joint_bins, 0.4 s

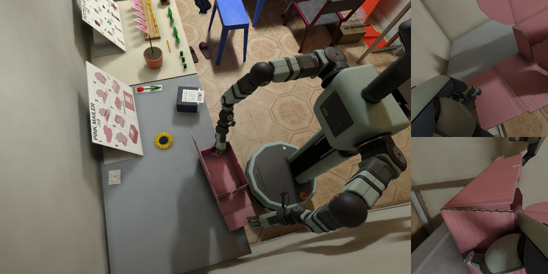R joints 98 -2 -9 79 -49 12 -94, 559 -83 21, 51 6 -86, -2 100 6, 5, tips 14 30 104, 17 46 104, 4 48 103, -10 49 102. L joints 116 22 -15 121 -37 40 -19, 452 263 63, 12 -33 -94, -97 -25 -4, 79, tips 12 7 104, 17 -84 106, 3 -85 106, -10 -86 102. Torso joints 779. Base. Camera 749 316 1161, -13 -39 -91, -97 24 4

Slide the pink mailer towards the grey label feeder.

128 128 128 128 128 128 128 0 128 128 128 128 128 128 128 128 128 128 128 128 117 127 139 127 162 149 185 251 128 128 128 128 128 128 128 128 128 128 128 128 128 128 128 128
